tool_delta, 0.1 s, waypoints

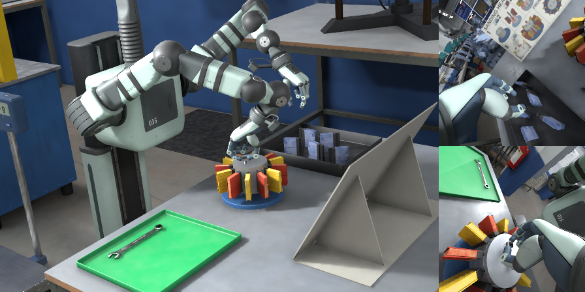R 4 672 1569, 1 100 0, -98 1 18, 5, tips 15 26 90, 15 50 92, 5 37 62, -8 28 56. L 171 604 1797, 1 100 0, -77 0 64, 14, tips 13 -21 104, 13 -57 105, 5 -37 63, -8 -28 56. Base. Camera 784, -3 37 93, 100 9 0

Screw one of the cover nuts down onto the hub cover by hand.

R500499504500500500499t499501501i500500500m500500499 L500500500500500500499t499501500i500500500m499500500r500500500
